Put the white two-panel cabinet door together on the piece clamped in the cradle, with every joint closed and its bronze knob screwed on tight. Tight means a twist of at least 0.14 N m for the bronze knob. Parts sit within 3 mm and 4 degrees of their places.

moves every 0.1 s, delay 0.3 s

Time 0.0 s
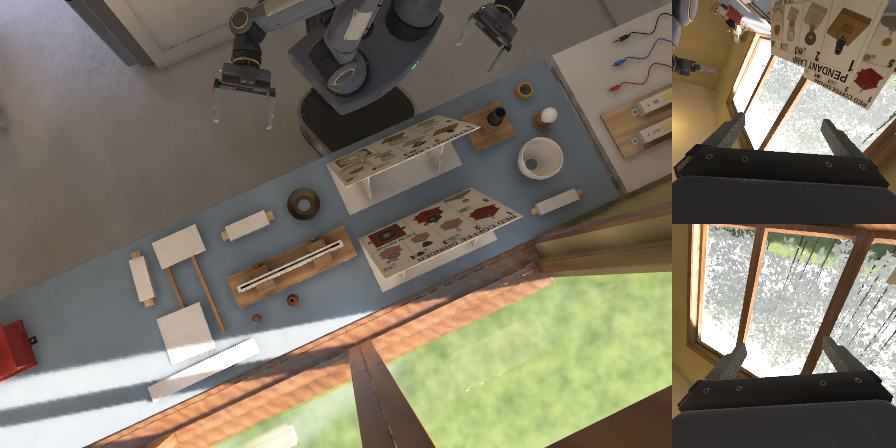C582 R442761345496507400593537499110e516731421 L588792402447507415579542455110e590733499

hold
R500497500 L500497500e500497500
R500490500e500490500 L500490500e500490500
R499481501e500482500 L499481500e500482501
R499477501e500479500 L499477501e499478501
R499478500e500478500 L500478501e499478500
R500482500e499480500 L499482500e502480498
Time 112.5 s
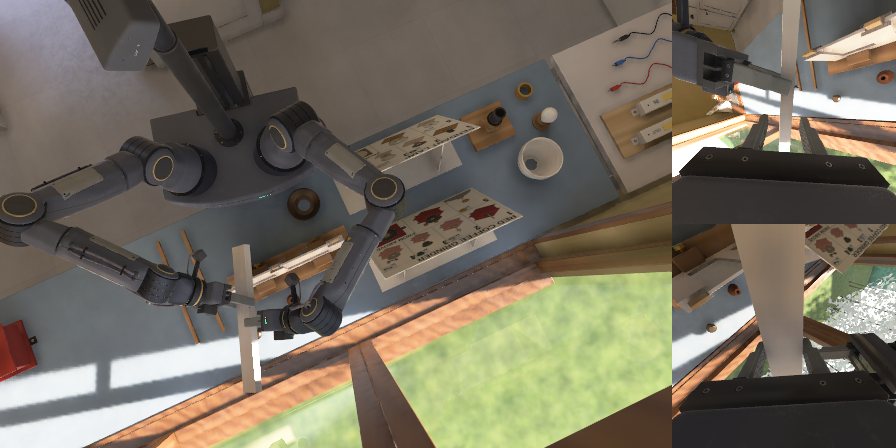C582 R440799242570569479571431512050e330743288 L445793230429569490570572500044e524770303

hold
L499500501
hold
hold
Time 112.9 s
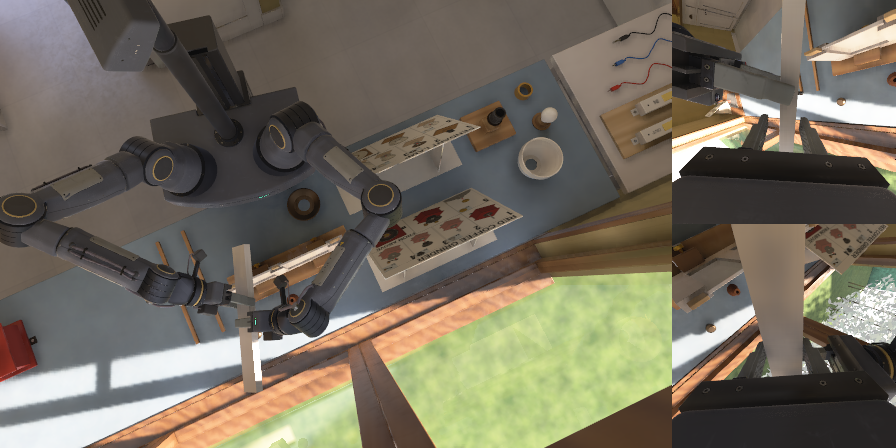C582 R440799242570569479571431513050e330743288 L439798230429569490570572500044e523772301

hold
hold
L501499501
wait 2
L500499502
hold
L500499501500500500460
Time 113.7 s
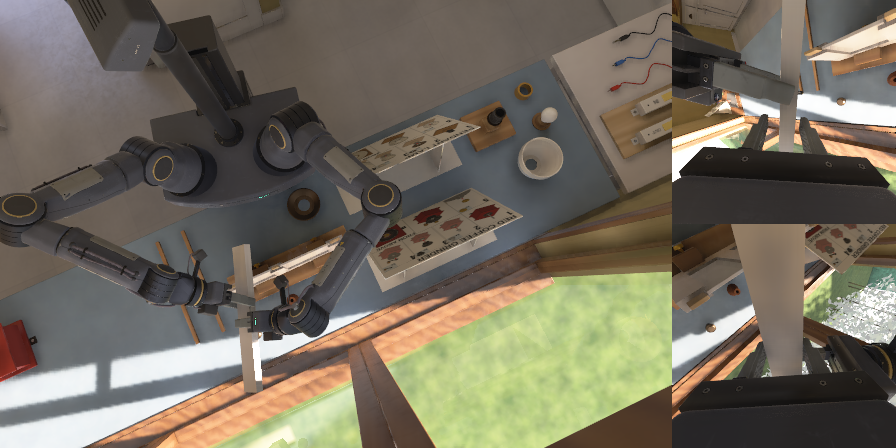C582 R440799242570569479572431513050e330743288 L440798230429569489570572500044e523772301

L500499501500500500460
L500499501500500500460
hold
L500499502500500500460
L500500502500500500473
hold
R499499501
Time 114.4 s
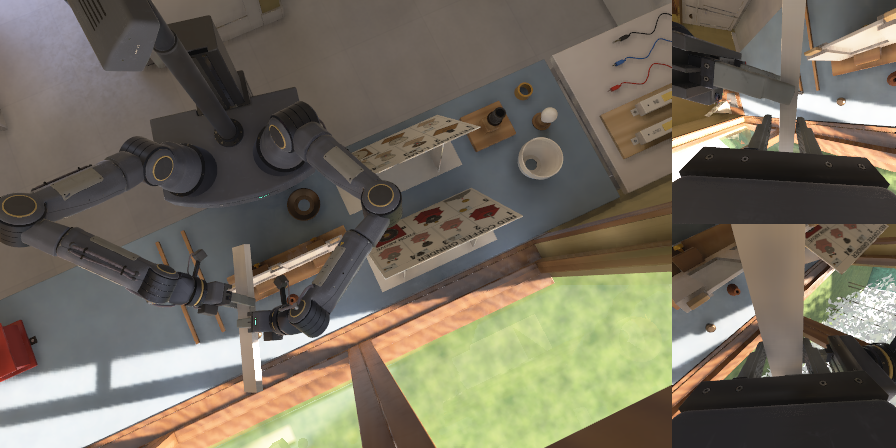C582 R440799241570568479571431513050e330743288 L440798230429569489570572500021e523772301

hold
hold
L500499501
hold
hold
hold
hold
R500499501500500500522
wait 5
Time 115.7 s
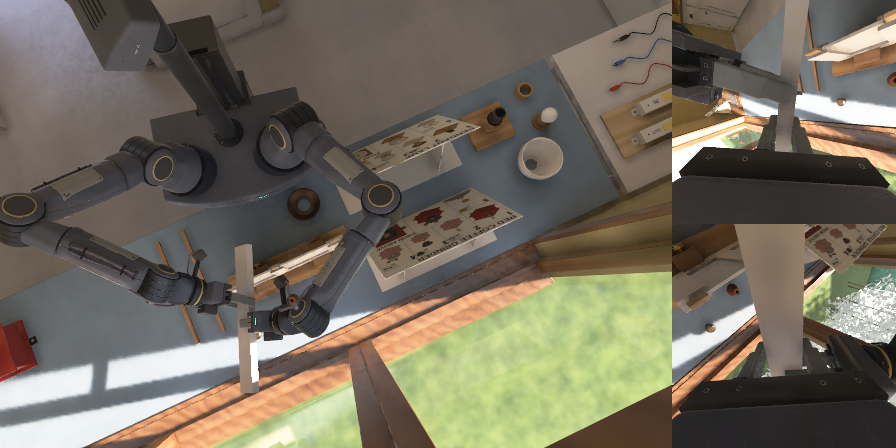C582 R440799242570568479571431513050e330743288 L440798230429569490570572500019e523772301

hold
hold
R494496503
R484488504
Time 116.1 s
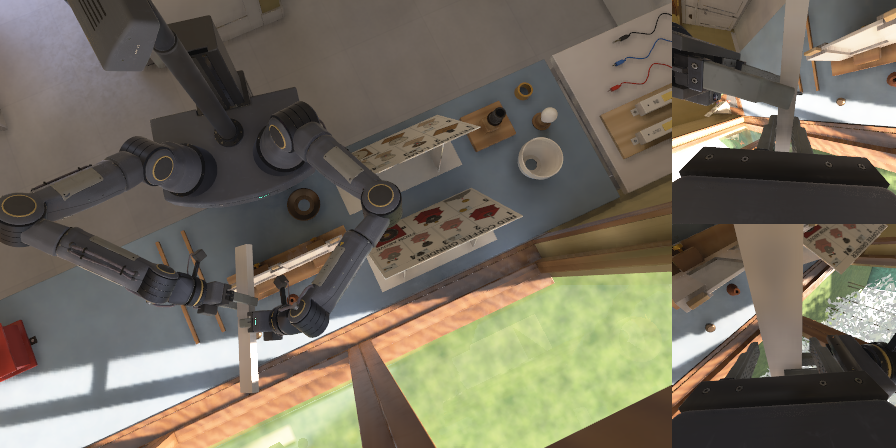C582 R440799241570568479571431513072e330743288 L440798230429569490570572500019e523772301

R473483503501501501500
R464484500504503502500
R463501492510508503500 L502499503501499499500e501502500
R469528481516514506500 L507501504502498497500
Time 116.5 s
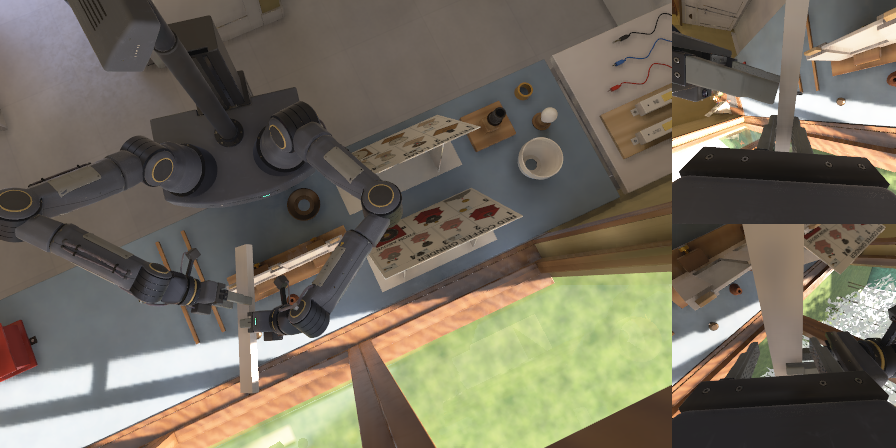C582 R434795242569569479572431512072e325743293 L440798230429569490570572500019e523772301

R478548474520519509500 L512502505502497496500
R486555473521521511500 L513502506502496496500
R494556477519523511500 L513502507503496496500
R503557481518525512500 L515502508503495495500
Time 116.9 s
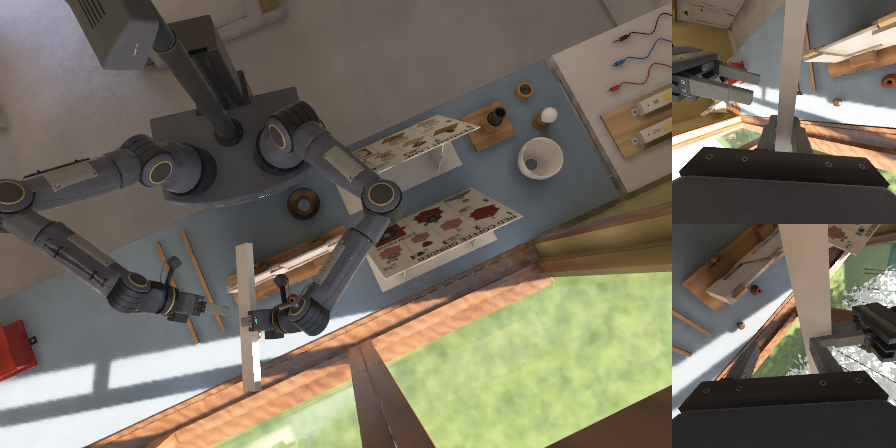C582 R420804234559579482577438483072e325744292 L442798231432572489572569503019e524771302

R510558483517527513500e543515459 L517502509503495495500
R515556485515527513500 L518503510504494494500
R516556486513527514500 L518503510504494494500
R517557486512528515500 L517503509503495494500
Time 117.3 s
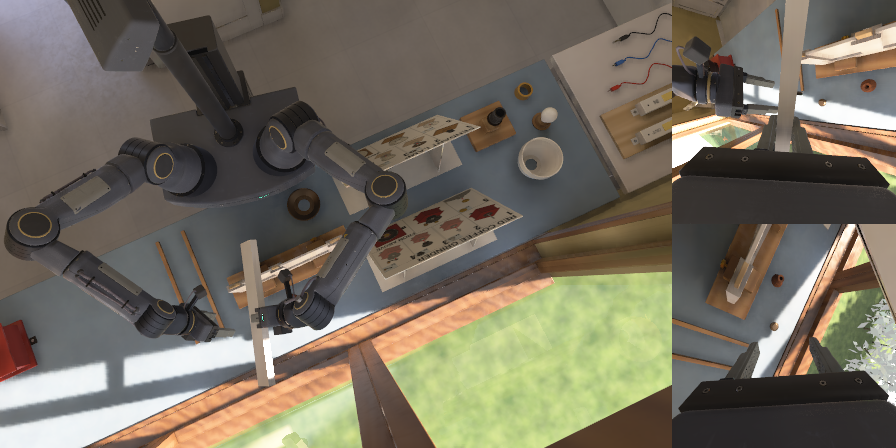C582 R421830225539592489572463441072e340748276 L449800234438577487576564511019e526767307

R517556487510529515500 L515502507503495495500
R516553487508528514500 L511501506502496496500
R514544489506523512500 L509501506502497497500
R510532493503517509500 L508501505502497497500
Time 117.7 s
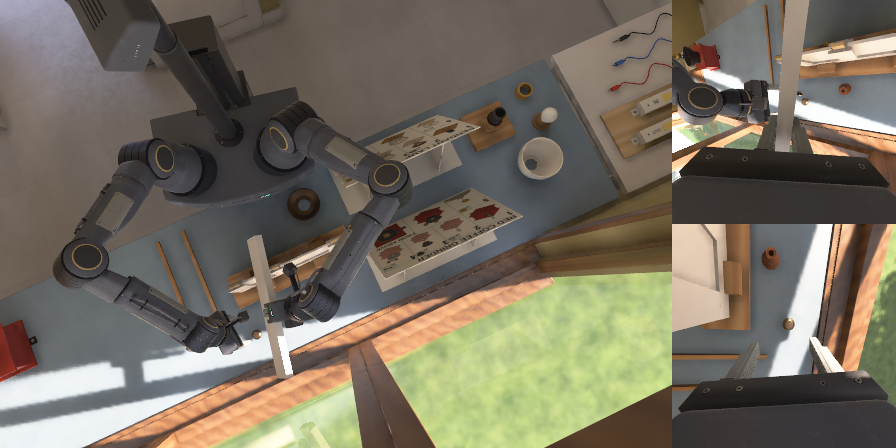C582 R428854219515599496546489412072e363759262 L456801237445583487580556522019e528763312

R506518496501510505500 L506500504501498498500
R502507499500504502500 L502499503
hold
hold
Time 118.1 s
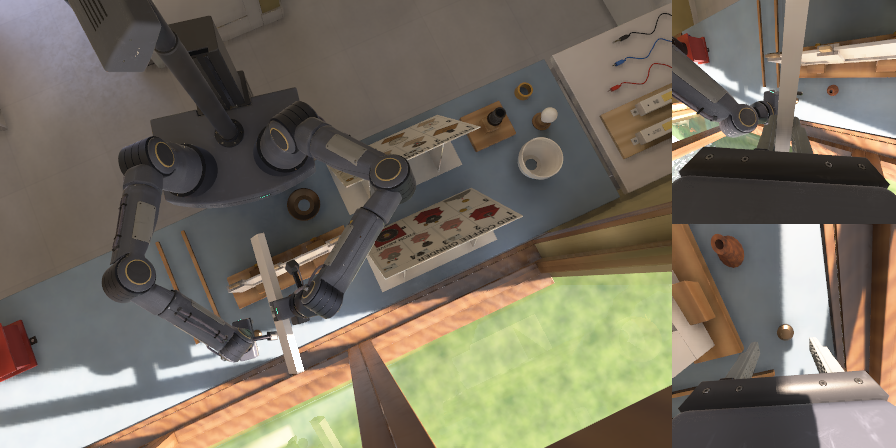C582 R433869215501600500522500403072e379769257 L460802239449585487581552526019e528761314

R500499501
hold
hold
hold
L499498501
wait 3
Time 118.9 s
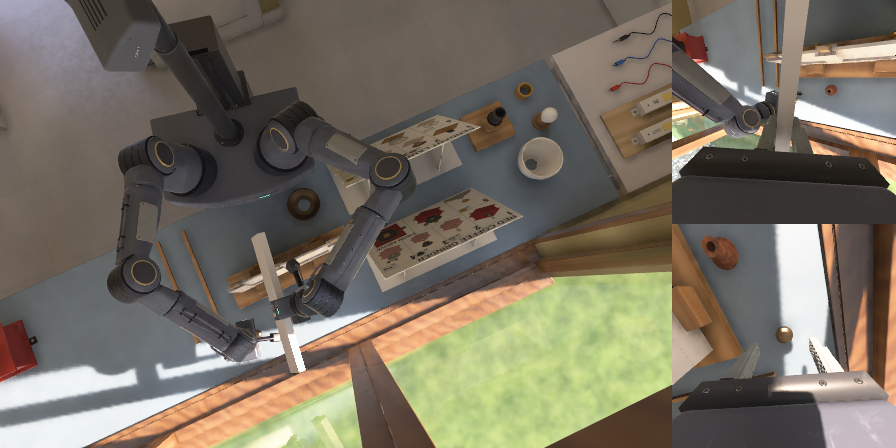C582 R433869215500600500522500402072e380770257 L460802239449585486581552526019e528761314

R499508500500501500484
R498517500
R498520500
R499517501
R499514501
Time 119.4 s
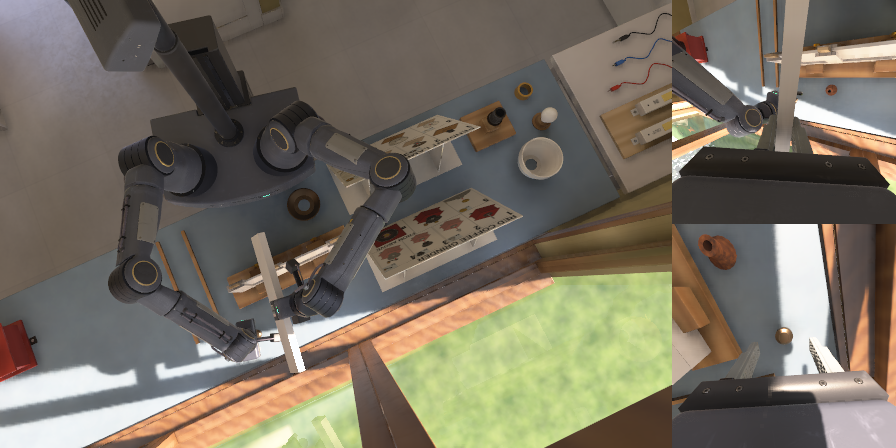C582 R432873215500600500521500402066e381772257 L460802239449585486581552526019e528761314

R499512501
R499511500
R499510501
R499506501
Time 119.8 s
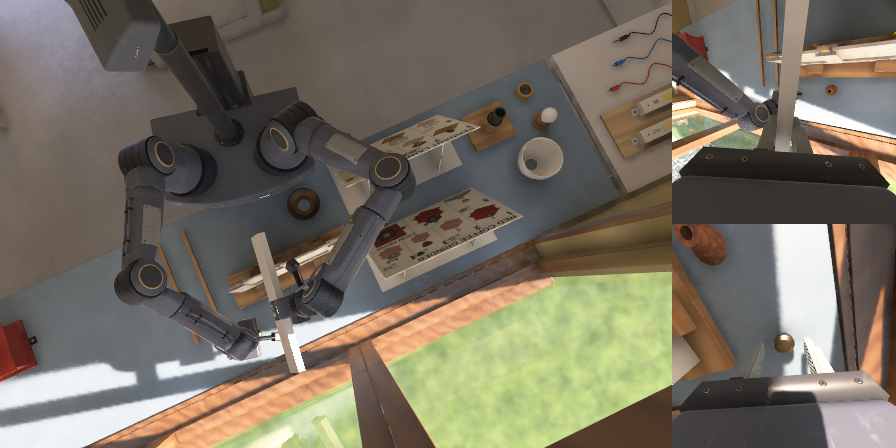C582 R432880215500600500521500402056e382776255 L460802239449585486581552526019e528761314

hold
hold
hold
R500499501500500500460
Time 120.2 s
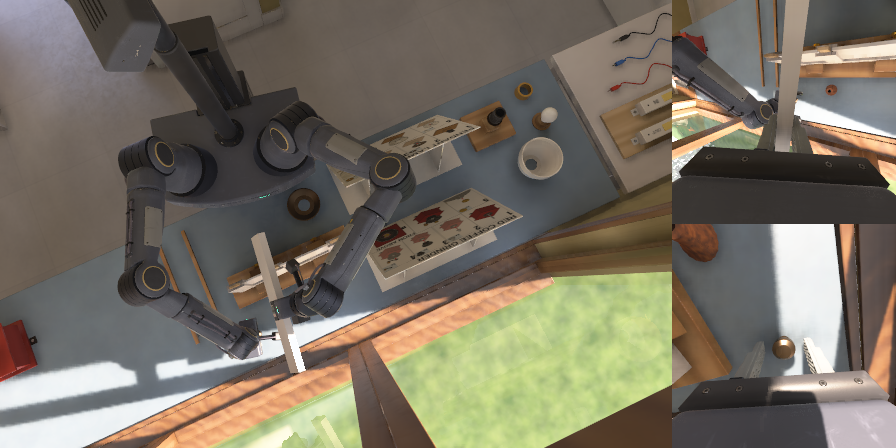C582 R432883215500600500521500402056e382778255 L460802239449585486581552526019e528761314

R500499501500500500460
R500499501500500500460
hold
R499499501500500500460
R499499501500500500469
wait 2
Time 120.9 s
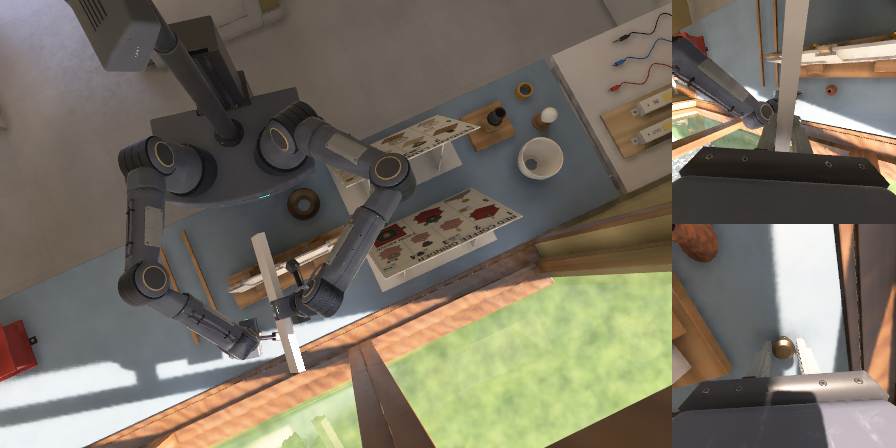C582 R432882215500600500521500402030e382778255 L460802239449585486581552526019e528761314

R500493501 L495497499501497500500
R500482501500499500500 L489493495504492501500
R493473501498501497500e484481504 L481489490506487502500
R482469499494505493500e467472507 L475486486508482502500
R468471497490510487500e452465513 L471484484509479503500
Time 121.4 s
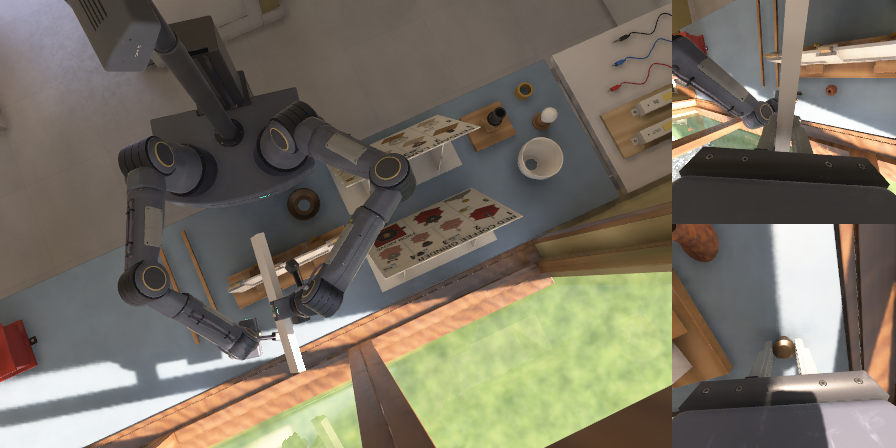C582 R432881215500600500521500402030e382776255 L458802238450585486580552529019e527760313

R459475496487514482500e443464519 L469483483509478503500
R454479496486515479500 L470483483509479503500
R455480496487514478500 L472484484508480504500
R463483497490511481500 L478487487507483504500
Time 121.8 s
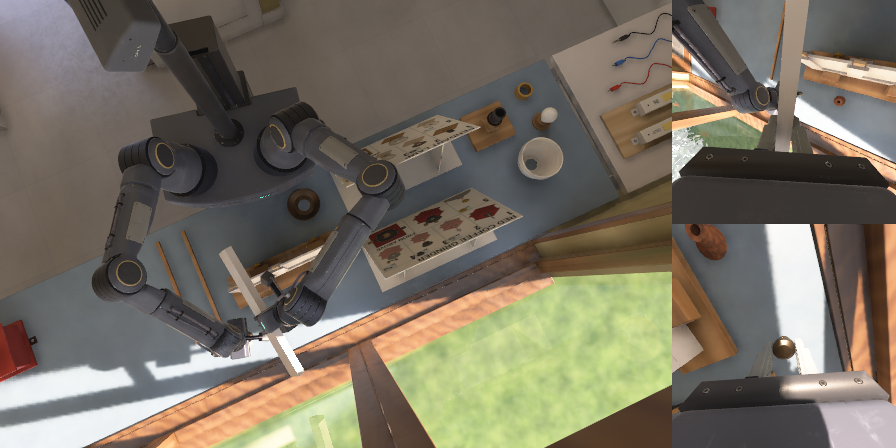C582 R423869213513598488510487401030e363761261 L448796231451585483566550557019e517755306

R475487498493508487500 L484490490505487503500
R486492499496504492500 L491494494503492501500
R495496500 L497496499
L500498501
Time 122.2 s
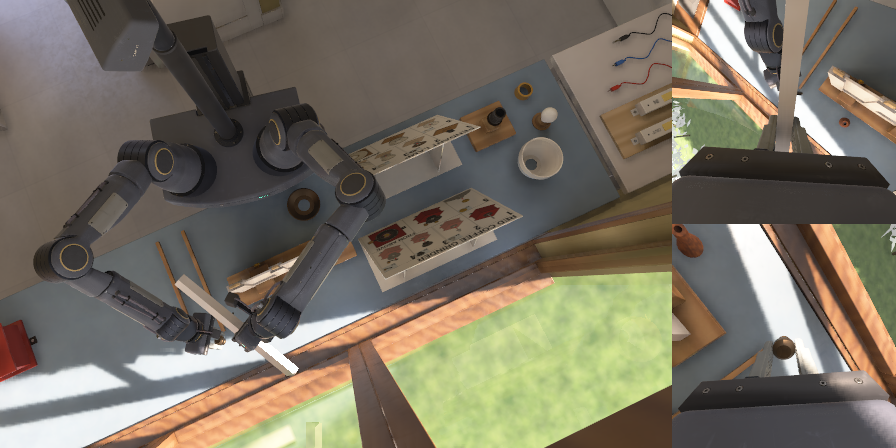C582 R405861211537587468485472405030e342755270 L437790224452585480545544578019e507752301

L501499502500500501500
hold
hold
hold
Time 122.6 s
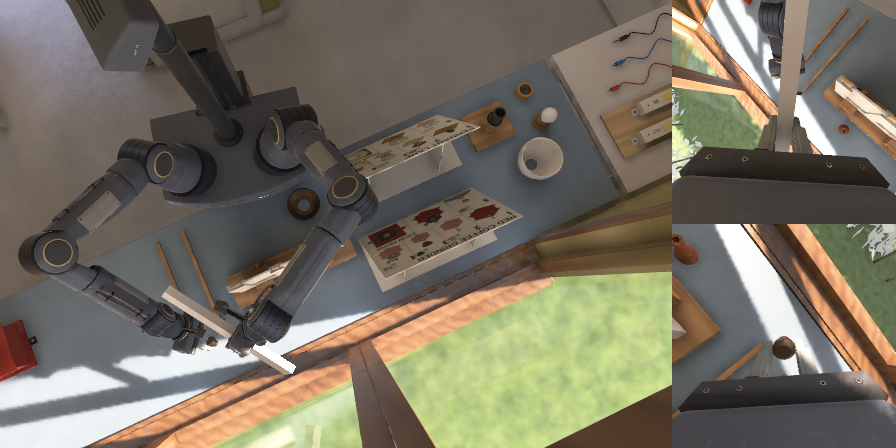C582 R403860211540585465482470406030e339755271 L435789223452585479541543581019e506751300

hold
L501499502
R501500502
hold
R501499501
hold
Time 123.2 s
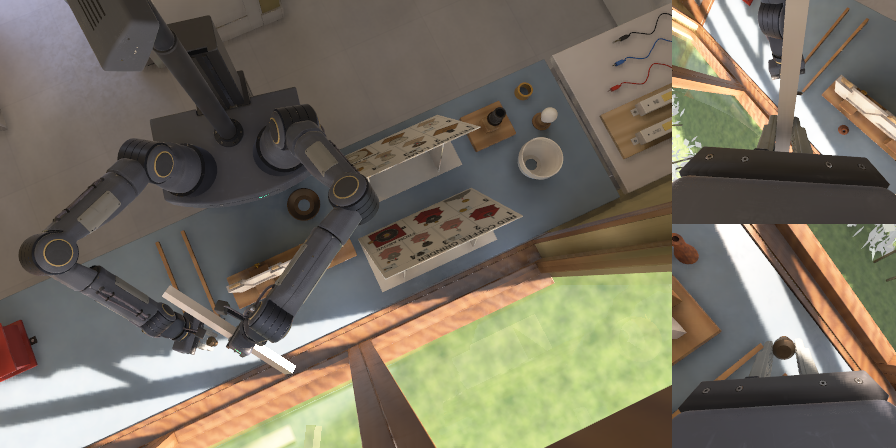C582 R403860211540585465482470406030e339755271 L435789223452585479540543581019e506752301

hold
B494503497
B483507492
B471513487
R500497504499501500500 B460517482
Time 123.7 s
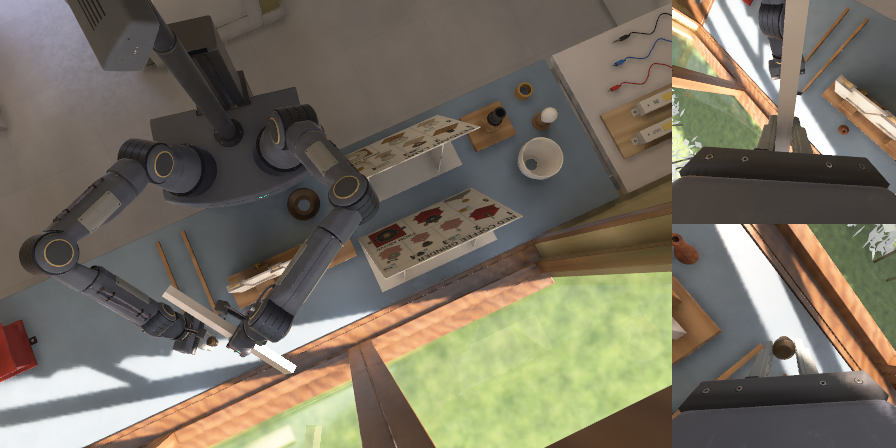C582 R403860211540585465481471406030e339755272 L435790223452585479541543581019e506752301

R501498503 B452521478
B446524475
B442526473
B443526474
